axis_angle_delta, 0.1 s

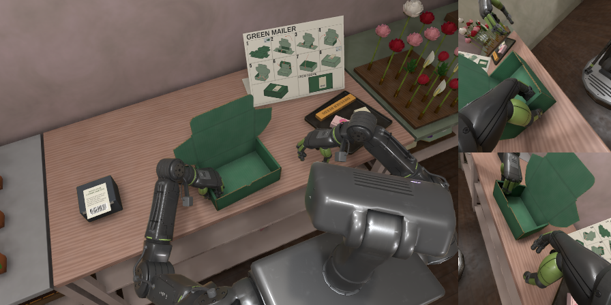R 413 -214 955, -2 -3 -100, 77 64 -3, 50, tips 15 14 124, 24 79 125, 6 79 125, -10 40 66, -22 39 59. L 466 125 863, 2 3 -100, 2 100 3, 5, tips 17 -37 124, 23 -58 124, 6 -56 123, -10 -44 55, -22 -42 51. Base. Camera -68 207 1806, 58 -17 -80, -35 -93 -6

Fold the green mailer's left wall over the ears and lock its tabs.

right position: 0.3 -3.3 0.1; rotation: 0.06 -0.02 -1.00 8.0; gripper: 5.0; thumb: 0.0 0.0 0.0; index: 0.0 0.0 0.0; middle: 0.0 -0.1 0.1; ring: 0.0 0.0 0.0; little: 0.0 0.0 0.0
left position: 0.0 0.0 0.1; rotation: -0.28 0.96 0.02 0.1; gripper: 0.9; thumb: 0.0 0.3 0.0; index: 0.0 -0.3 0.0; middle: 0.0 -0.3 0.0; ring: 0.0 0.0 0.1; little: 0.1 0.0 0.0
base: 0.0 0.0 0.0
